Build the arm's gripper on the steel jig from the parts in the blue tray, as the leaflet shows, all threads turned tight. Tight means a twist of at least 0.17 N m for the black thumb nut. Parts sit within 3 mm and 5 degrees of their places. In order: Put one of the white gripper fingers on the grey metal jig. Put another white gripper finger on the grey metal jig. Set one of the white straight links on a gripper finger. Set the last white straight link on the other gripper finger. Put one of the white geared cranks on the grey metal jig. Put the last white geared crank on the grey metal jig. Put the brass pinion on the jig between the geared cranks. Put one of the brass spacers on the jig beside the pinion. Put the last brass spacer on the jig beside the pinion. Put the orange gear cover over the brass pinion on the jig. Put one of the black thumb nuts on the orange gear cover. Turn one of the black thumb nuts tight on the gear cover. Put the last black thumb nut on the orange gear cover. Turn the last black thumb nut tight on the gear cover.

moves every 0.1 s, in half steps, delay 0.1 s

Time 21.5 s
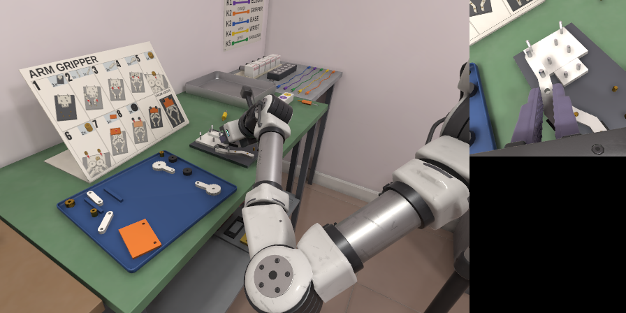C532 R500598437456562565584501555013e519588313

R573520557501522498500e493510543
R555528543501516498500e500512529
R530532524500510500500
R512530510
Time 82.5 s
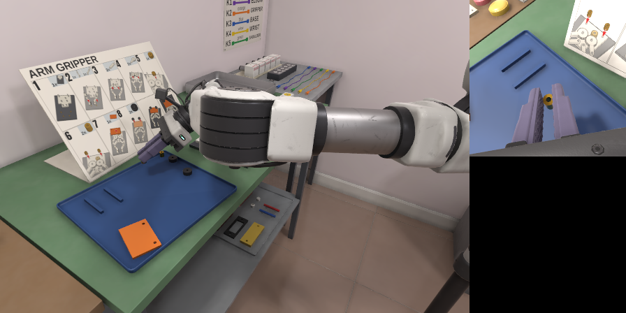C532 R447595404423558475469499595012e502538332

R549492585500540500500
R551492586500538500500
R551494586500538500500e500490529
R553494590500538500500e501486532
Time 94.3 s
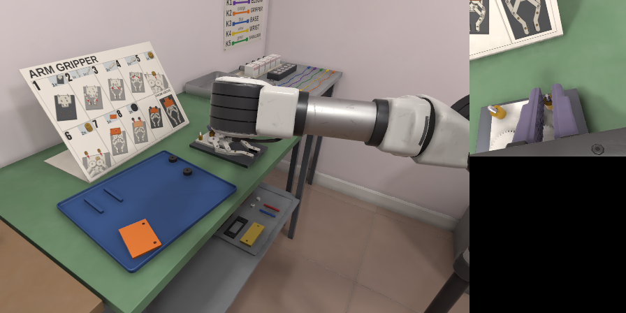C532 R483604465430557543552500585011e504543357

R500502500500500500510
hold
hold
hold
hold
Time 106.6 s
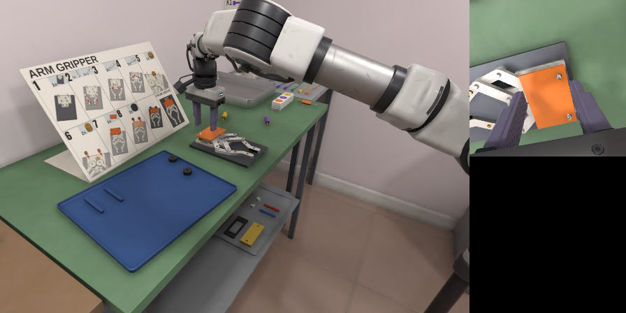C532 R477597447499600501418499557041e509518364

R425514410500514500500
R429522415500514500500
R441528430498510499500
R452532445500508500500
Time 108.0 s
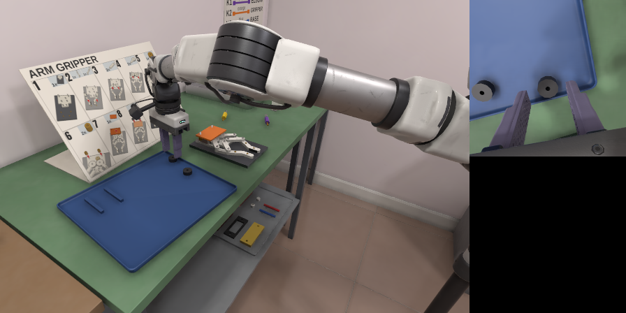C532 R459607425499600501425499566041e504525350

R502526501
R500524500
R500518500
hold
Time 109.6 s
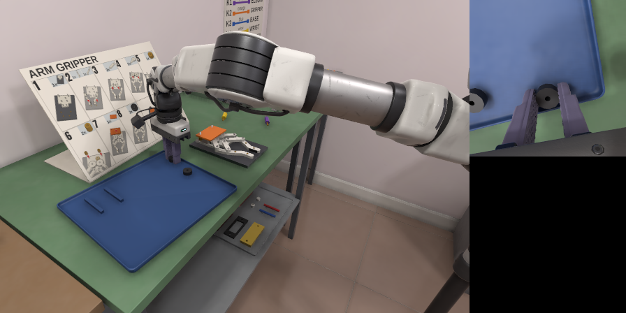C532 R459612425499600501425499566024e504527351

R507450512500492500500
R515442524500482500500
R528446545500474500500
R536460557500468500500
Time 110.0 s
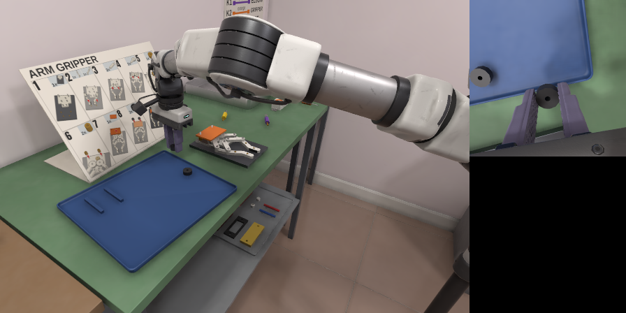C532 R462601429499600501418499557024e506521353

R542472563500464500500
R542480563500464500500
R540486562500466500500
R540494560501470498500
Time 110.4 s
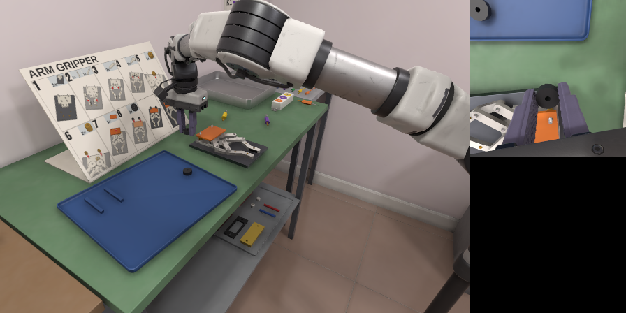C532 R470597442499600501407499536024e508518362

R535504552500474500500
R527514542500480500500
R517522525500486500500
R507522512
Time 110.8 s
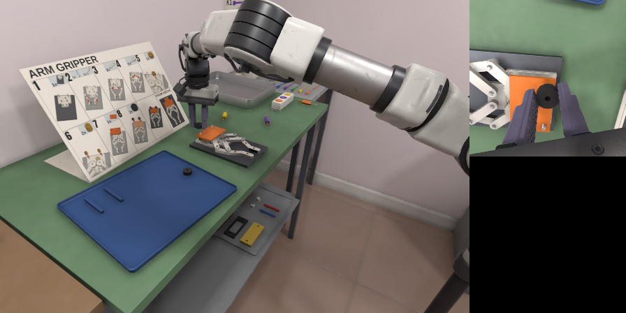C532 R476599451499600501402499521024e510520369

R501514503
hold
R500500500
R500500500500498500500
hold
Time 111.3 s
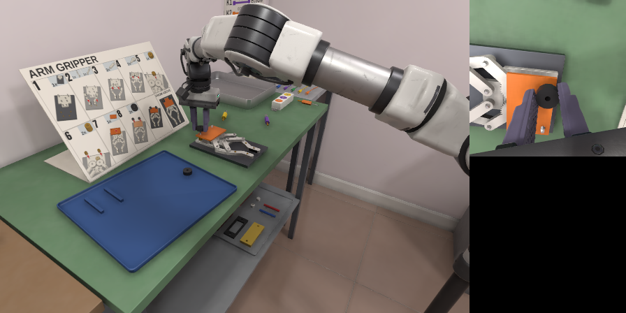C532 R476601451499600501402499520024e510521370

hold
hold
R500502500
R498504499
R498506499
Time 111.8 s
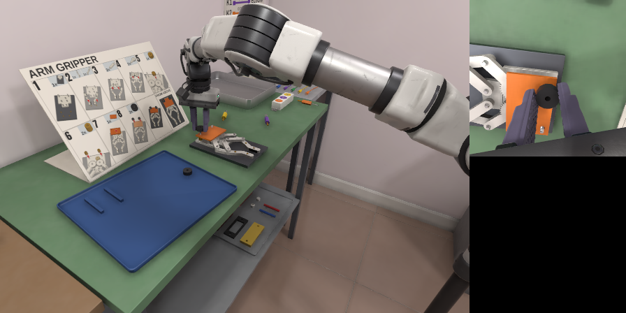C532 R476601451499600501402499520024e510521370

R498508499
R500508500
R500510500
R500510500
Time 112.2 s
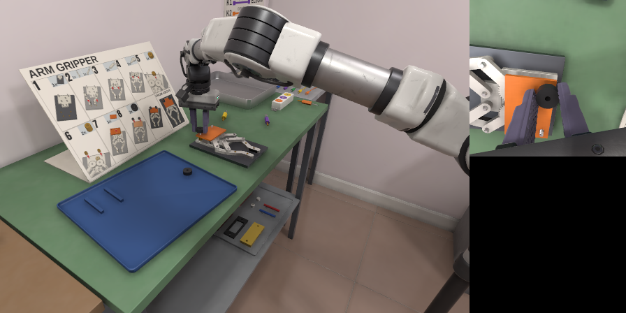C532 R476602451499600501402499520024e510522370

hold
hold
R500504500500542500500
R500504500500586500500
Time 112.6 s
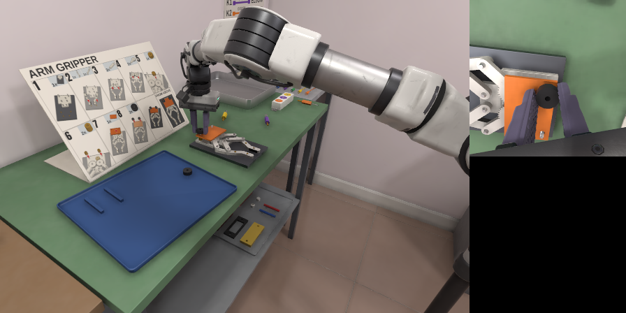C532 R476603451499600501404499528024e510522370

R500504500500612500500
R500504500500616500500
R500504500502616501500
R500504500502614501500
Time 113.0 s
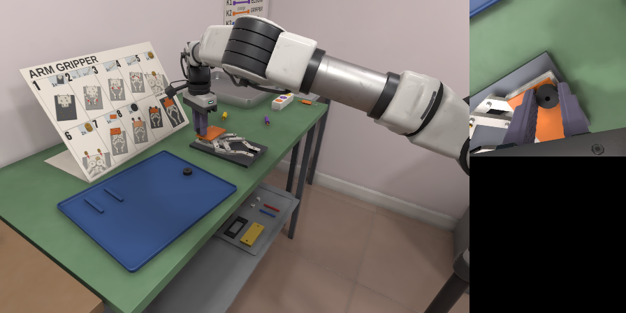C532 R476603451499600501451499587024e509525369

R500504500500614500500
R500504500500616500500
R500504500502616501500
R500504500500616500500
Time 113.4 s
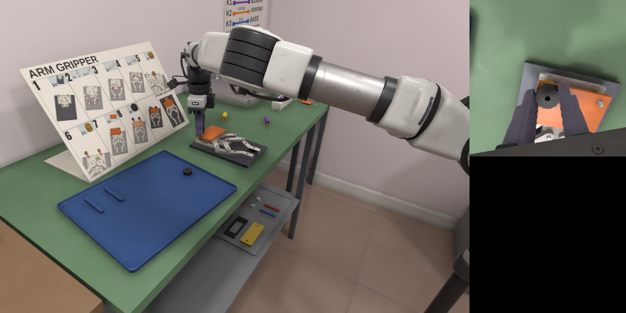C532 R476603451499600501528499596024e508528368

R500504500500616500500
R500504500500616500500
R500504500500614500500
R499504502500614500500
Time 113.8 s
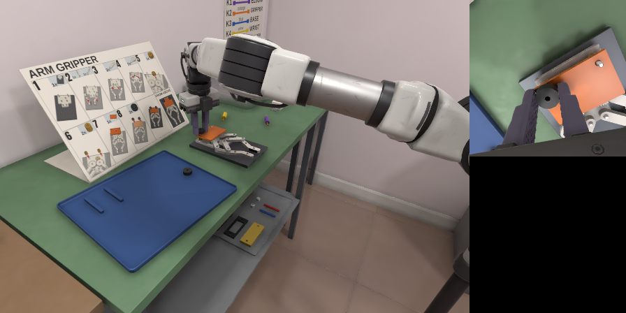C532 R476603451499600501588500548024e507531367

R499504502500616500500
R499504502502616501500
R500504500502614501500
R500504500500614500500
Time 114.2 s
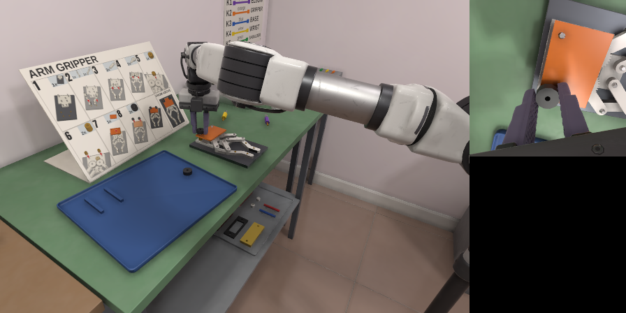C532 R476603451499600501596501471024e507533366

R500504500500616500500
R501504503500616500500
R501504503500616500500
R502504501500616500500
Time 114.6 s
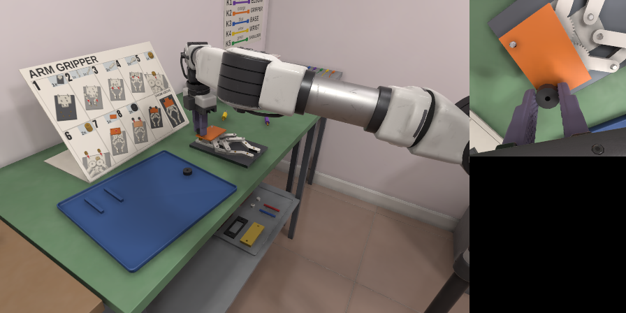C532 R476603451499600501547501412024e506535366

R500504500500616500500
R500504500500614500500
R502504501502614501500
R502504501502616501500
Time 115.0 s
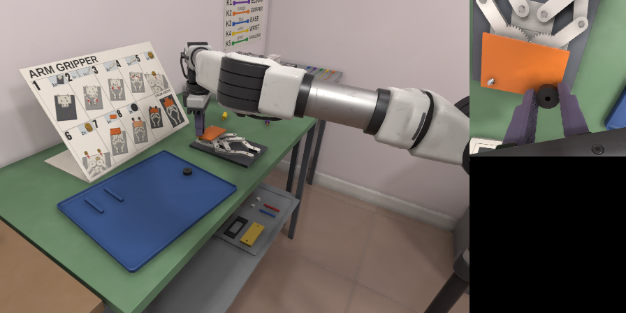C532 R476603451499600501471501404024e506536366

R502504501500616500500
R502504501500608500510
R502504501500572500509
hold
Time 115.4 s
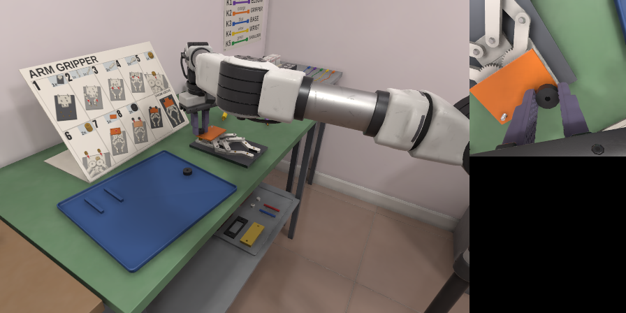C532 R476603451499600501417500445026e506538365

hold
hold
hold
R498498499500456500500
R498498499500414500500
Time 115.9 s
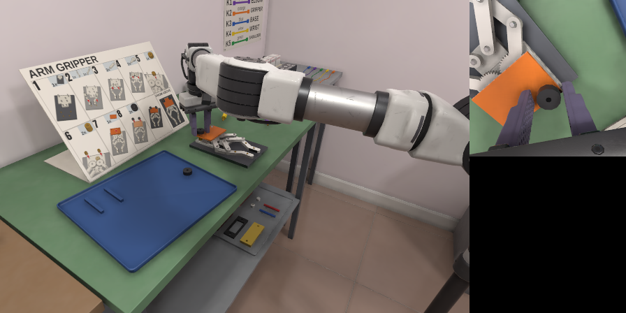C532 R476604451499600501416500446033e506538366

R500500500500388500500
R500500500501388498500
R500500500501386498500
R500500500500386500500e501486506
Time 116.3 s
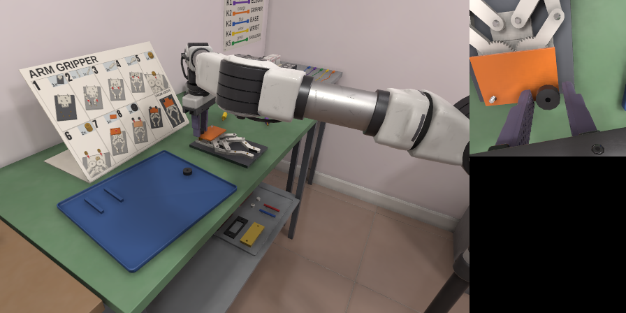C532 R476603451499600501476501403033e506537365

R500500500498386499500
R500498500500388500500
R498500499500388500500
R500500500500386500500
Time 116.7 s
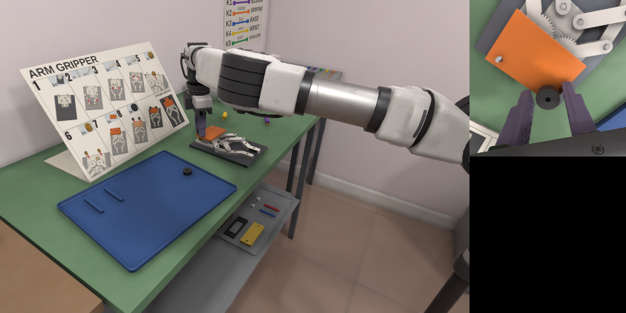C532 R476603451499600501552501414033e506534366

R500500500501386498500
R500500500501386498500
R498500499500386500500
R500498500500386500500
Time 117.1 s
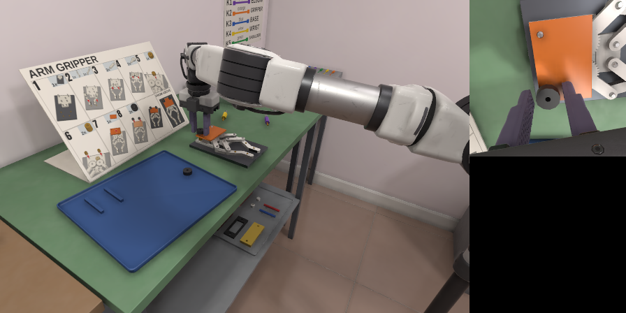C532 R476603451500600501597501477033e507533366

R500498500500388500500
R500500500498388499500
R500500500498386499500
R500500500500386500500
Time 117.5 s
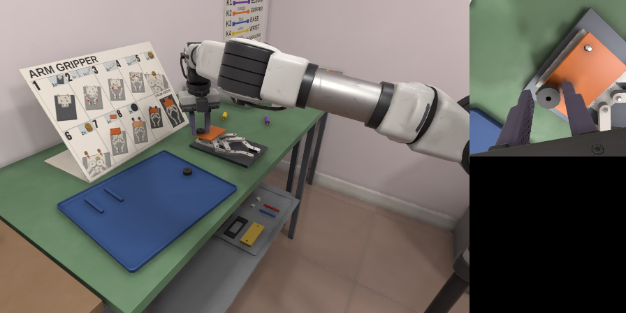C532 R476603451500600501585500552033e507531367

R500500500500388500500
R500498500500388500500
R500500500500386500500
R500500500500386500500
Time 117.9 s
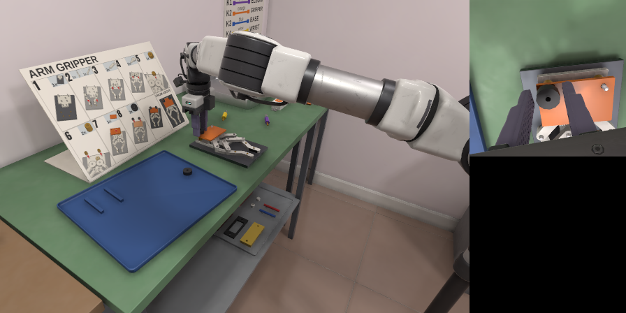C532 R476603451499600501523499597033e508528368

R500500500500386500500
R500498500500386500500
R500500500500388500500
R500500500498394499500
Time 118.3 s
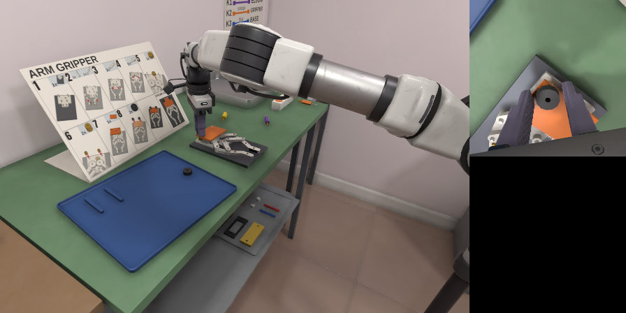C532 R476603451499600501447499585033e508525368

R500500500500430500500
R498500499500470500500
hold
R500500500501500498467
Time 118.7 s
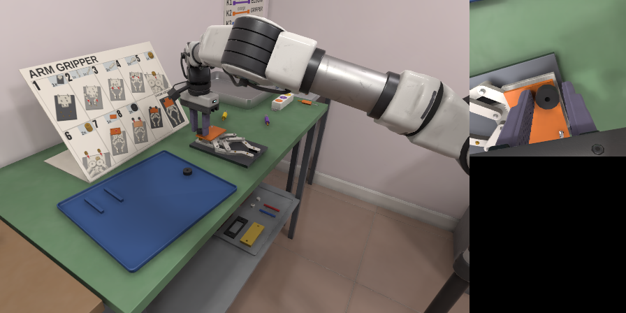C532 R476603451499600501417499556033e509524369

hold
hold
hold
hold
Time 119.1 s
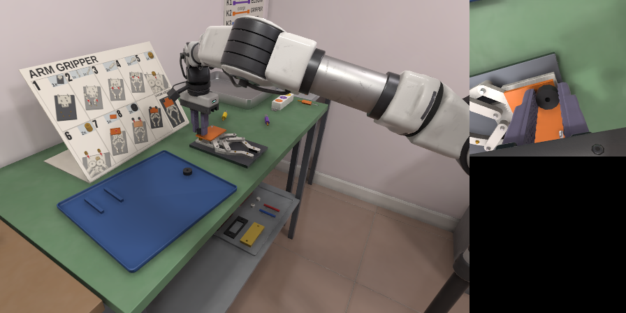C532 R476603451500600501418499557023e509525369

hold
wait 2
R499500502499544502500
R499500502499588502500
R499500502500614500500
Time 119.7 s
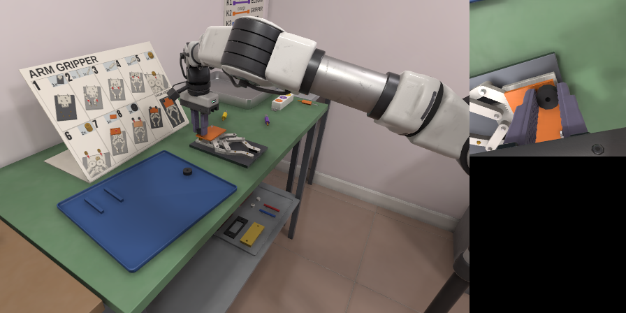C532 R476603451500600501429499571022e509526369

R499500502502614501500
R499500502502614501500
R499500502502614501500
R499500502502614501500
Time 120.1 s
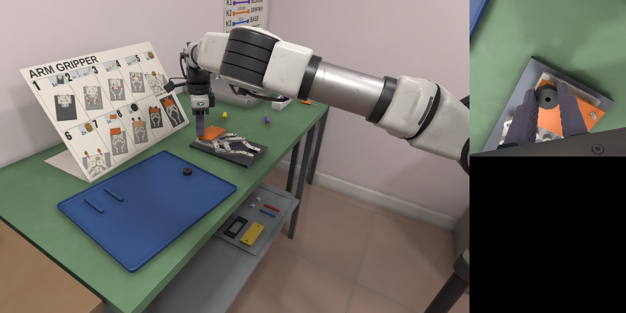C532 R476603451500600501501499600022e508529368

R501500503502614501500
R501500503502614501500
R501500503502614501500
R501500503503614499500
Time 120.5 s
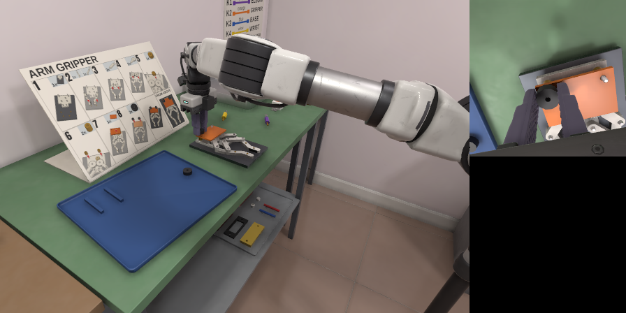C532 R476603451499600500571500570022e507531367

R501500503503614499500
R501500503503614499500e498502499
R501500503503616499500
R501500503503616499500
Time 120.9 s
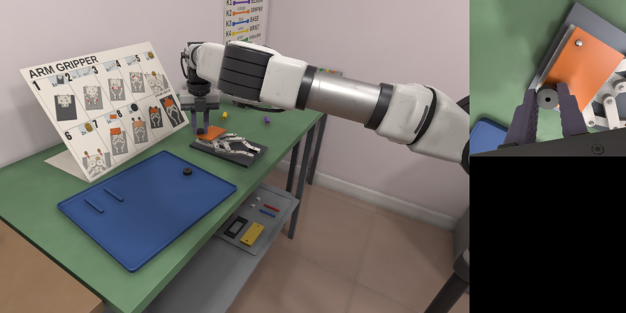C532 R476603451499600500600501498022e507532367

R501500503503614499500
R501500503502614501500
R502500501500614500500
R502500501500614500500
